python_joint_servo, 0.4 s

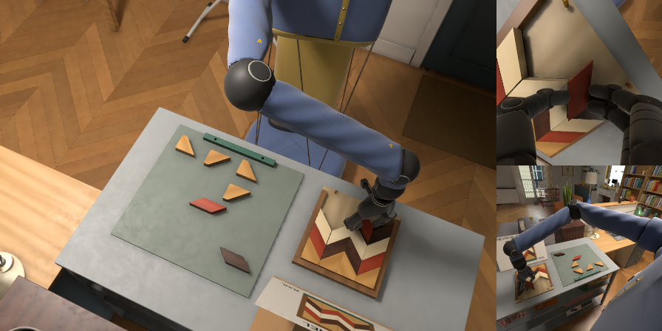R joints 92 -5 -113 84 -68 3 59, 693 233 50, 1 -1 -100, -50 86 -1, 28, tips 0 -26 159, 15 24 160, -15 24 160. Torso joints 815. Camera 1303 -52 1411, -48 -7 -88, -18 98 2
arm.servo_j([1.597, -0.079, -1.965, 1.473, -1.188, 0.054, 1.030])
arm.gripper.move(0.028)
arm.move_thumb(0.000, -0.026, 0.159)
arm.move_index(0.015, 0.024, 0.160)
arm.move_middle(-0.015, 0.024, 0.160)
torso.move(0.815)

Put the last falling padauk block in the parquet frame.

arm.servo_j([1.583, -0.085, -1.975, 1.448, -1.178, 0.048, 1.013])
arm.gripper.move(0.014)
arm.move_thumb(0.000, -0.021, 0.156)
arm.move_index(0.015, 0.019, 0.158)
arm.move_middle(-0.015, 0.019, 0.158)
